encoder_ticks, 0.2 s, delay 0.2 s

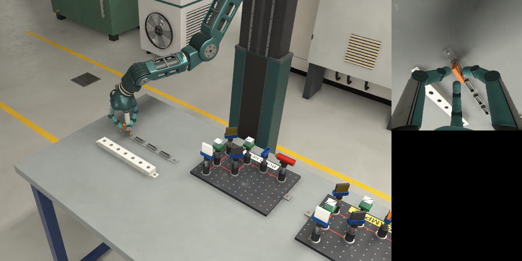R joints 18 23 65 -30 -59 -130, 524 -191 893, 0 0 -100, -51 86 0, 28, tips 0 -22 152, 19 11 152, -20 11 152. Torso joints 832. Base. Camera 1305 788 1768, -63 -51 -59, -64 77 2
2251,2312,2786,1712,1372,573,28,0,-22,152,19,11,152,-20,11,152,832,0,0,2048

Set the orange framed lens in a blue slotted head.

2251,2312,2787,1712,1372,573,16,0,-15,152,14,8,152,-13,8,152,832,0,0,2048
